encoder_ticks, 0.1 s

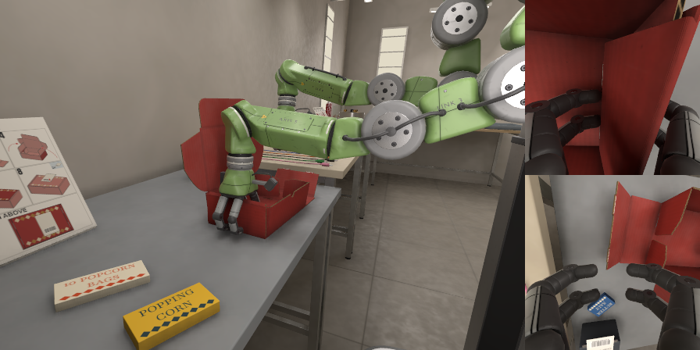R joints 13 -9 88 27 62 -136 -43, 522 -253 129, 1 17 -98, 9 98 17, 34, tips 18 -25 131, 18 25 130, -18 25 130, -18 -25 131. L joints -13 7 47 42 36 -118 -49, 556 102 -2, 1 5 -100, 19 98 6, 27, tips 18 22 130, 18 -21 127, -18 -21 127, -18 21 130. Torso joints 686. Base. Camera 344 706 300, 24 -94 -25, -97 -25 2
2192,1942,3048,2360,2750,496,1557,34,18,-25,131,18,25,130,-18,25,130,-18,-25,131,1901,2127,2581,2526,2463,707,1493,27,18,22,130,18,-21,127,-18,-21,127,-18,21,130,686,0,0,2048

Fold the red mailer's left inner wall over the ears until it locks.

2192,1939,3052,2361,2751,495,1558,28,18,-23,131,18,20,130,-18,20,130,-18,-20,131,1896,2124,2589,2526,2463,698,1504,4,19,8,123,18,-5,120,-18,-2,119,-18,0,119,686,0,0,2048
